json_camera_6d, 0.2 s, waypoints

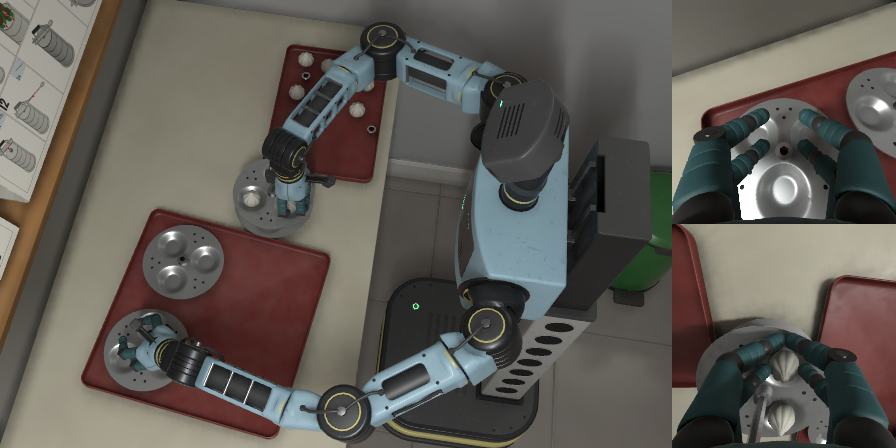R -83 -46 1745, 6 44 89, -15 89 -43, 0, tips 19 -6 130, 19 7 130, -19 23 131, -19 -22 131. L -398 229 1627, -61 -11 78, 60 -71 37, 28, tips 19 22 131, 19 -22 131, -19 -23 131, -19 23 131. Base. Camera 2390, 3 -44 -90
{"right": {"position": [-0.083, -0.046, 1.745], "rotation": [0.987, 0.107, -0.122, -0.150, 0.889, -0.432], "gripper": 0.000, "thumb": [0.019, -0.006, 0.130], "index": [0.019, 0.007, 0.130], "middle": [-0.019, 0.023, 0.131], "ring": [-0.019, -0.022, 0.131]}, "left": {"position": [-0.398, 0.229, 1.627], "rotation": [-0.517, -0.693, -0.502, 0.600, -0.712, 0.365], "gripper": 0.028, "thumb": [0.019, 0.022, 0.131], "index": [0.019, -0.022, 0.131], "middle": [-0.019, -0.023, 0.131], "ring": [-0.019, 0.023, 0.131]}, "base": [0.000, 0.000, 0.000]}

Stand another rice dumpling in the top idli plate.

{"right": {"position": [-0.083, -0.052, 1.732], "rotation": [0.987, 0.104, -0.124, -0.148, 0.889, -0.433], "gripper": 0.030, "thumb": [0.019, -0.023, 0.131], "index": [0.019, 0.027, 0.131], "middle": [-0.019, 0.028, 0.131], "ring": [-0.019, -0.027, 0.131]}, "left": {"position": [-0.398, 0.228, 1.627], "rotation": [-0.517, -0.694, -0.502, 0.600, -0.712, 0.366], "gripper": 0.028, "thumb": [0.019, 0.022, 0.131], "index": [0.019, -0.022, 0.131], "middle": [-0.019, -0.024, 0.132], "ring": [-0.019, 0.022, 0.131]}, "base": [0.001, 0.000, -0.001]}
